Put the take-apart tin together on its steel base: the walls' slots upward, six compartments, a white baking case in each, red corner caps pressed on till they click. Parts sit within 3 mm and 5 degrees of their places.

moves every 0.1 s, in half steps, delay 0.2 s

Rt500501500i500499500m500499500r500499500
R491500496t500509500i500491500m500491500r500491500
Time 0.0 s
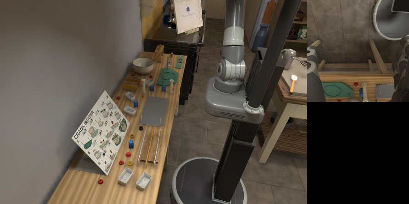C537 R642694605500600500473500404152t500408676i530590678m500590678r470590678e610552548

R473498491t500512500i500488500m500488500r500488500
R445496482499498498500t500511499i500489499m500489499r500489499
R415496472500498496500t500508499i500490499m500490499r500490499
R393496462500498496500t500507500i500489500m500489500r500489500
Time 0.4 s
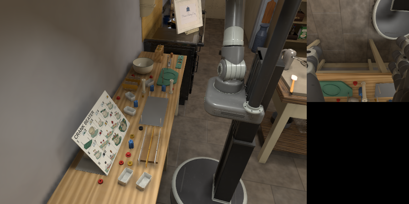C537 R636694603500600500473500404136t500418676i530578678m500578678r470578678e606550546

R383496459498498497500t500507500i500488500m500488500r500488500
R396496465498498497500t500507500i500488500m500488500r500488500
R421498474t500507500i500495500m500495500r500495500e456492473
R435498479t500508499i500495500m500495500r500495500e450498476
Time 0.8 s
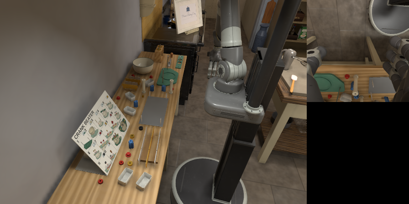C537 R612693595504600500475501403115t500426676i530565678m500565678r470565678e594546537

R441498480499498498500t500508499e442502477
R440498478t500499500e439504476
R438498479t500507501i500493500m500493500r500493500e439504474
R439498481499498498500t500502500i500499500m500499500r500499500e439508469
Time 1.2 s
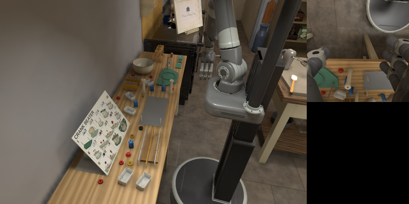C537 R598693590505600499476500403104t500434676i530561678m500561678r470561678e582546531

R438496479t500511500i500496500m500496500r500496500e438510468
R434498477499500498500t500502499i500503500m500503500r500503500e435512462
R429498476499498498500e432516457
R426498475499498498500e430520451
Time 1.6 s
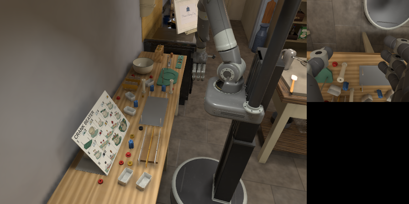C537 R584692586506600499476500403095t500439676i530558678m500558678r470558678e568548524

R423496474499498498500e429524445
R418498473498498497500e425532438
R411498470e423538432
R400498467499498498500e420548420
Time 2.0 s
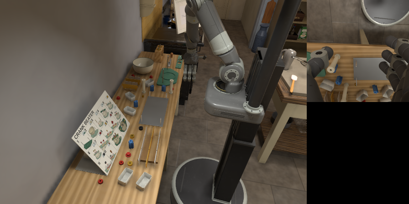C537 R567692580508600498477500403099t500437676i530560678m500560678r470560678e552554511

R391496463500498496500e417562410
R384496460500498496500e419576402
R382496460499498498500e424588403
R380498461499496498500e435596409
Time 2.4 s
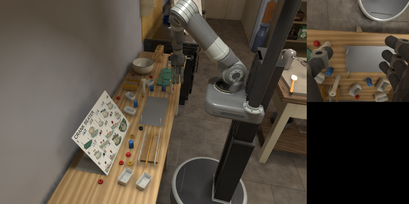C537 R544690572512599498478501402099t500437676i530560678m500560678r470560678e534567491

R380498461498496497500e446602418
R383498461498498497500e456602431
R391498463e465598446
R414498470497498499500e475578466
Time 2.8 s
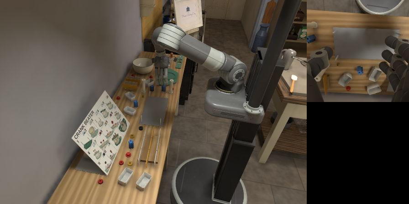C537 R517690563514599498480501402099t500437676i530560678m500560678r470560678e521589472

R445500482497498499500e485548483
R473500493e492524495
R491500501
hold
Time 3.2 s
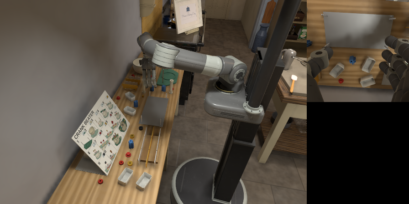C537 R503689558516599497482500402099t500437676i530560678m500560678r470560678e518602467

hold
hold
hold
R503500501
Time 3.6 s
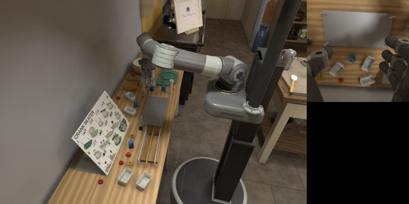C537 R503689558515599497482500402099t500437676i530560678m500560678r470560678e517602467

hold
R501498502
hold
hold
R501502502t500502500i500499500m500499500r500499500
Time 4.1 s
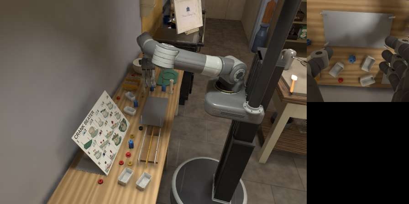C537 R503689559515599497481500402099t500437676i530560678m500560678r470560678e517602467

R505508511500502500500t500510500i500491500m500491500r500491500e490524504
R511518526501504502500t500513500i500488500m500488500r500488500e482546513
R520534549502508503500t500511500i500488500m500488500r500488500e473578528
R528546569500512504500i500488500m500488500r500488500e467600550
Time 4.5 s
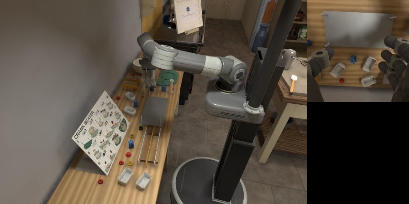C537 R504691561515599497480500402086t500444676i530554678m500554678r470554678e515607469

R533556585501512506500t500507500i500488500m500488500r500488500e473584571
R537562592502514508500t500511500i500488500m500488500r500488500e482556581
R540562593502514508500t500511500i500488500m500488500r500488500e488546587
R538562594502514508500t500512500i500488500m500488500r500488500
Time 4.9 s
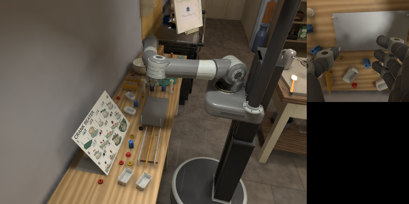C537 R511703579511599496470500404064t500453676i530540678m500540678r470540678e510624483

R537564592504514507500t500512500i500495500m500495500r500495500
R537564592504516507500t500510500i500495500m500495500r500495500
R538562594504516507500t500505499i500497499m500497499r500497499
R537562592504514507500t500502500i500498500m500498500r500498500
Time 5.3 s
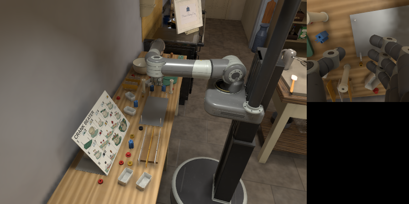C537 R519717599506600497460499408041t500466676i530531678m500531678r470531678e510634504

R536558586506512506500t500506498i500497499m500497499r500497499e521548576
R532550576506512506500t500512497i500494499m500494499r500494499e523542568
R522536555506510506500t500502500i500499500m500499500r500499500e519530550
R512522535t500498502i500502501m500502501r500502501e511516526
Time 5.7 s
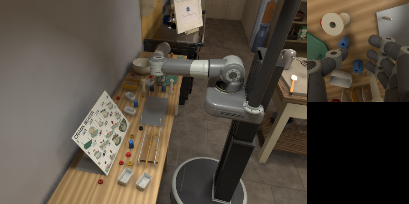C537 R527730618502600498451499413032t500472674i530527677m500527677r470527677e514644523

R505508516e504510507
Rt500496501
Rt500498500
hold
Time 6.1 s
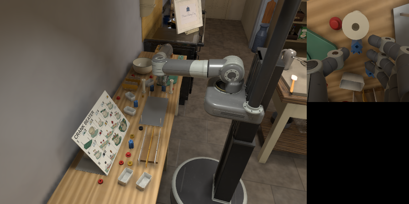C537 R529733623500600500449500414034t500470676i530528678m500528678r470528678e516647526

hold
hold
R499500498
hold
R497500499
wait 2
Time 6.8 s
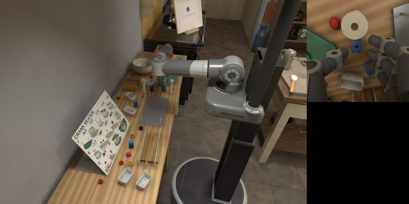C537 R529733623500600500449500414036t500469676i530528678m500528678r470528678e516647526

hold
R499512503500504500500
R497526507
R495538508500504500500
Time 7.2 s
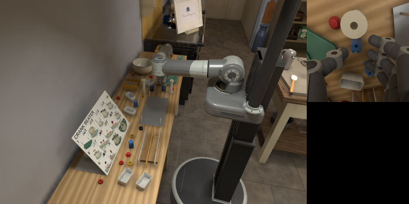C537 R528734623500600500448500415036t500469676i530528678m500528678r470528678e516647526

R497542507
R499538503
R500528500e507526503
R500514500e504520500
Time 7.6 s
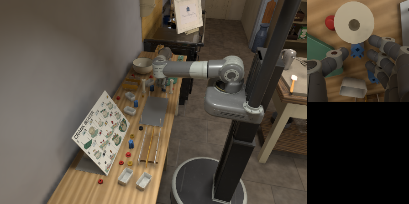C537 R528742624500600500446500416036t500469676i530528678m500528678r470528678e518652528

hold
hold
Rt500504500i500496500m500496500r500496500
Rt500511500i500489500m500489500r500489500
Rt500505499i500497499m500497499r500497499
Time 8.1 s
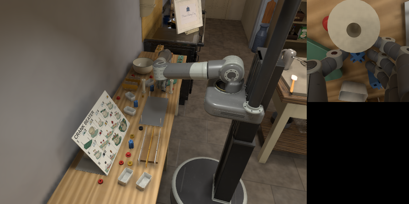C537 R528744624500600500447500416036t500469676i530528678m500528678r470528678e518655528

Rt500502500i500497500m500497500r500497500
Rt500501500i500499500m500499500r500499500
Rt500509497i500494499m500494499r500494499
Rt500518494i500490497m500490497r500490497
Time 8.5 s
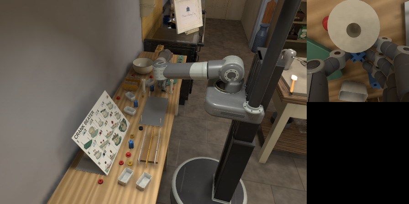C537 R528744624500600500447500416024t500475676i530523678m500523678r470523678e518655528

Rt500501500i500499500m500499500r500499500
Rt500506498i500498499m500493498r500498499
Rt500511496i500496499m500487496r500496499
Rt500518492i500492497m500485494r500492497
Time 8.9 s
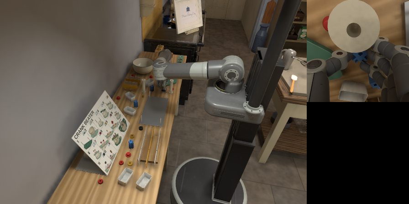C537 R528744624500600500447500416020t500479675i530517677m500523679r470517677e518655528

Rt500517493m500485495
Ri500495499m500482495r500495499
Rt500512496m500481494
Rt500511496m500479493r500499500
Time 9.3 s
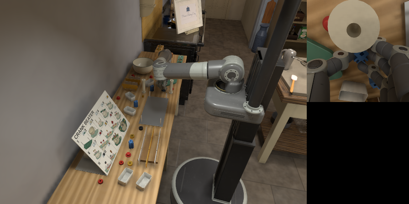C537 R528744624500600500447500416017t500484673i530510674m500525679r470510674e518655528

R500500500t500508498i500499500m500484496r500501501
R499486498t500507498i500501500m500486496r500502501
R498470497500494500500t500505498m500487496r500503501
R490454487500472500500t500504499i500503501m500488496r500504501
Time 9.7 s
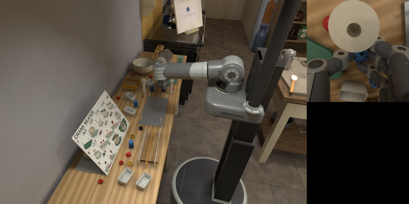C537 R528743624500600500446500416018t500483674i530510675m500524679r470510675e518654528

R484446477500448500500t500502499i500503501r500504501
R480442470500432500500t500501500i500504502m500489497r500503501e481448469
R477446467499424498500e484450470
R476456468499424498500t500503499m500488496
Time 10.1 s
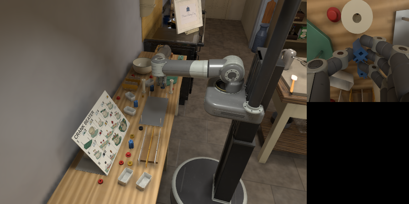C537 R525732620500600501479500402019t500481675i530513676m500523679r470513676e514644523

R476466468500424500500t500505498
R476474465500422500500m500490497
R476482465499422498500
R475490466499422498500e495466477
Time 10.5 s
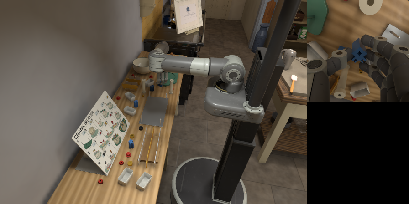C537 R519724612500600501537501407019t500480675i530514677m500522679r470514676e512632516

R476498468500424500500e496472474
R476500468500424500500e497472476
R475502466499424498500e498470478
R476504465499424498500e499470479
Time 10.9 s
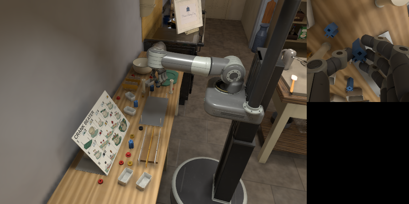C537 R514723605500600501583501444019t500480675i530514677m500522679r470514676e511625510

R477504467500422500500e500470481
R475504466498422501500e502468480
R475504466500424500500e502470485
R476502468500424500500e503470482
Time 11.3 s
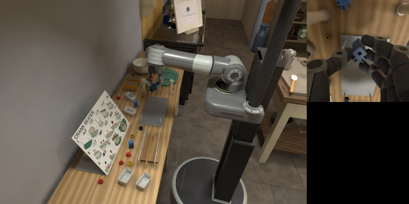C537 R508724597500600500600500501019t500480675i530514677m500522679r470514676e511618505

R478502469500428500500e503472486
R485502476500446500500e503480489
R489500486500466500500
R495502491500482500500
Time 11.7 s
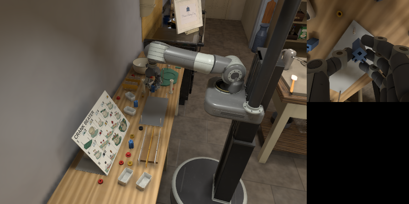C537 R504724591500600500587500550019t500480675i530514677m500522679r470514676e511613502

R498500497
hold
hold
R493502511501502497500
R486504520502502496500
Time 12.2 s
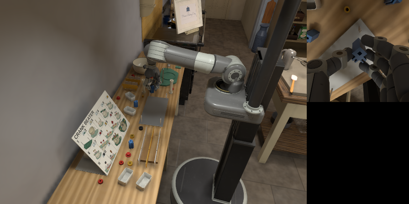C537 R503725590500600500582500557019t500480675i530514677m500522679r470514676e511612501

R484504524502500496500
R486504523502500496500
R492506514503500498500m500489496
R498508504
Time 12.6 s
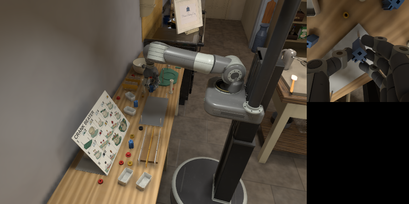C537 R500725594503600502582497557019t500480675i530514677m500522679r470514676e511616504

R499510498
R501510497
R500512500
R500512500i500499499
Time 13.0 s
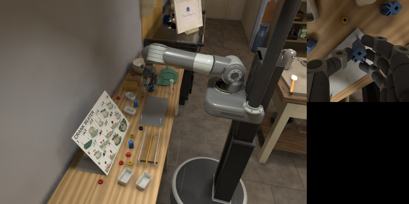C537 R499727595503600503582496556019t500480675i530514677m500522679r470514676e511617504

R500512500
R500512500
Rt500506498m500489496r500499500
R500502500
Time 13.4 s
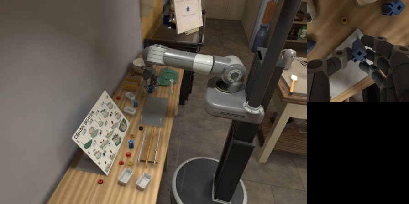C537 R500730595503600503582496556019t500480675i530513676m500522679r470514676e511619505

Rt500507498
hold
R500502500t500506498
R500512500
R500524500
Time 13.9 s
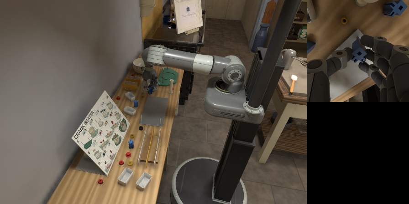C537 R499731595503600503582496556018t500480675i530513676m500522679r470513676e510619505

R500536500
R502540499r500501500
R503536501t500505498e498532504
R500528500t500504499m500492497e498524501
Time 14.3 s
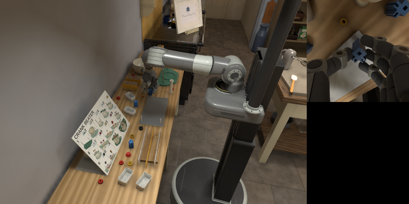C537 R499737595503600503582496556019t500480675i530513676m500522679r470513676e510624506

R500514500t500501500m500497499r500499500
Rt500499500i500501500m500501500r500501500
Rt500498500i500502500m500502500r500502500
Rt500496500i500504500m500503500r500504500
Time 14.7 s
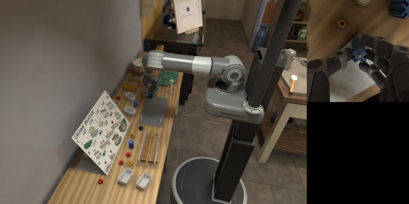C537 R500742595503600503582496557019t500479676i530513676m500522679r470514676e510627507

Rt500495500i500505500m500504500r500505500
Rt500492500i500510501m500507499r500510501
Rt500494500i500510501m500504499r500510501
Ri500508501m500501499r500508501
Ri500505501m500499500
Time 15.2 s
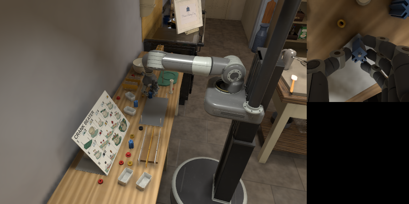C537 R500742595503600503582496556032t500473676i530521676m500528678r470521677e510627507

hold
hold
R500486500t500499500i500502500m500501500r500502500
R497470499
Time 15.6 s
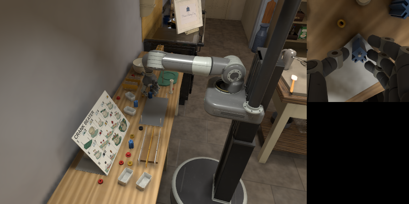C537 R500742595503600503582496556034t500470676i530527678m500528678r470527677e510627507

R495458496500494500500
R493456493500484500500
R482470483500462500500
R472490473497442499500e502476485
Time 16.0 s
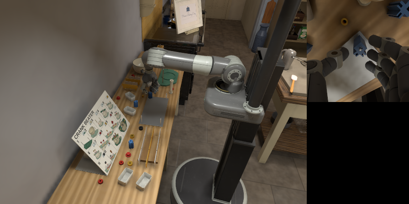C537 R499734594503600503579496561036t500470676i530529678m500529678r470528678e510620505

R465500465497432499500
R462502465498426501500
R462498465498426501500
R464498464498426501500
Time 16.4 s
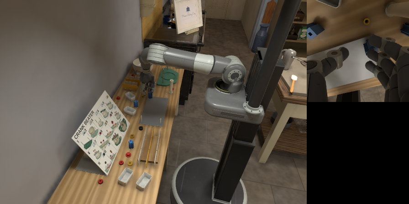C537 R491733587501600503540497592036t500470676i530529678m500529678r470528678e511614502

R462500465497426499500e505478492
R464500464497426499500e502486496
R464500464497426499500e505480497
R462500465500426500500
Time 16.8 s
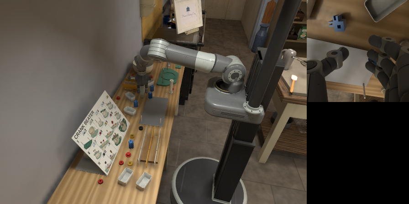C537 R483733579500600501484499599036t500469676i530529678m500529678r470529678e512609501

R463500466499428498500
R466500467497432499500
R474500476497448499500
R483498484500466500500
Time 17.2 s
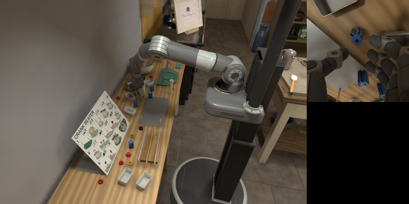C537 R475733571500600500434500575036t500469676i530529678m500529678r470529678e513605502

R492500491500484500500
hold
hold
hold
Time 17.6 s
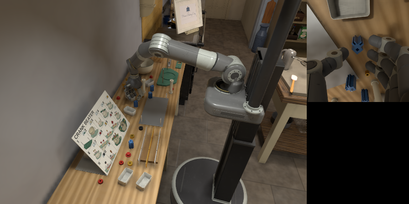C537 R473733569500600500423500563036t500469676i530529678m500529678r470529678e513604502

hold
hold
Re505488516
Re513472537
Re517466543
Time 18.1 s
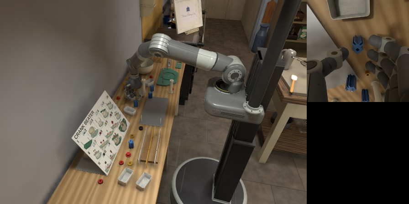C537 R473733569500600500423500564036t500469676i530529678m500529678r470529678e514603503

Re518470545
Re520472544
Re520476544
Re519480542
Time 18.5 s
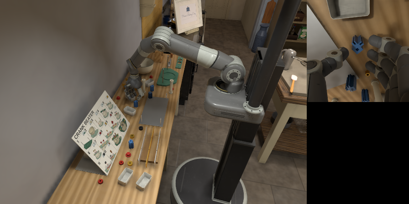C537 R473733569500600500423500564036t500469676i530529678m500529678r470529678e518596513

Re519484542
Re521486541
Re521486541
Re521488541
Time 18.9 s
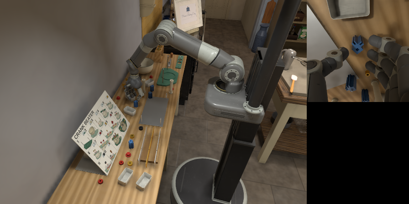C537 R473733569500600500423500564036t500469676i530529678m500529678r470529678e522592522

Re518492533
hold
hold
hold
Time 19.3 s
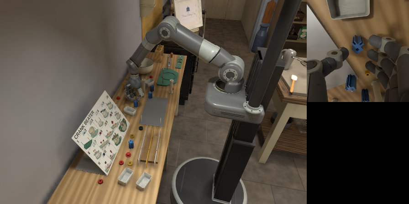C537 R473733569500600500423500564036t500469676i530529678m500529678r470529678e526591529

hold
hold
R500512500
R500526500
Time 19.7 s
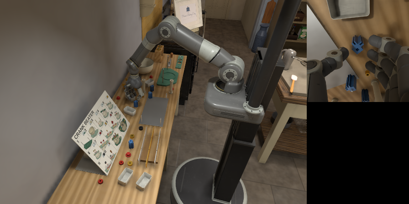C537 R473733569500600500423500564036t500469676i530529678m500529678r470529678e526591529

R501538502
R503542501500498500500
R500536500
R500528500
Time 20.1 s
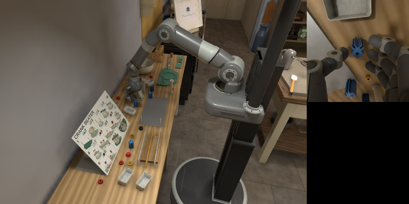C537 R473740570500600500423500564036t500469676i530529678m500529678r470529678e524596530

R500514500
hold
hold
Rt500504500i500497500m500496500r500497500
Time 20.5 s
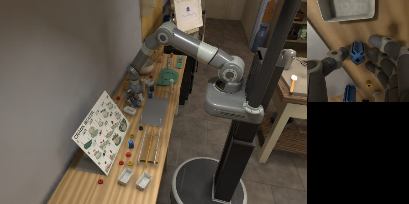C537 R473744569500600500423500563036t500469676i530529678m500529678r470529678e523599531

Rt500511500i500489500m500488500r500489500
Rm500489500
Rt500505499i500498500m500498500r500498500
Rt500511496i500497499m500496498r500497499
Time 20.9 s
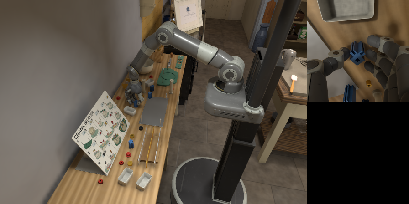C537 R473744569500600500423500563022t500476676i530521678m500521678r470521678e523599531

Rt500519492i500494497m500491496r500494497
Rt500519492i500492497m500488496r500492497
Rt500517493i500491497m500484495r500491497
Rm500480494
